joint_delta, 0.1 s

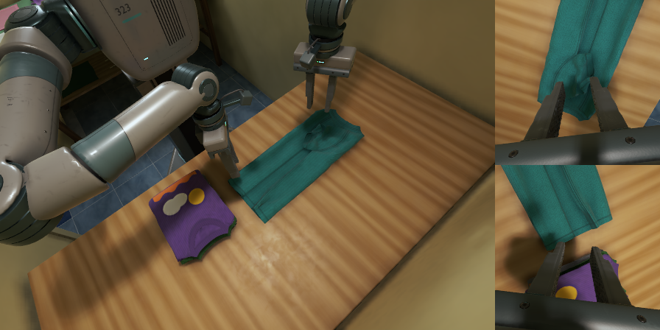R joints 91 27 -94 126 -104 89 42, 505 -69 972, 21 -1 -98, 83 -53 18, 38. L joints 92 47 -88 121 -92 90 9, 538 220 1010, 10 0 -100, -90 -42 -9, 38. Torso joints 727. Base. Camera 804 -192 1540, -43 23 -87, 64 76 -11

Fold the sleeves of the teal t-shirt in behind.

R505499513518523510618500 L519456500435540515585500 T502 B500500500
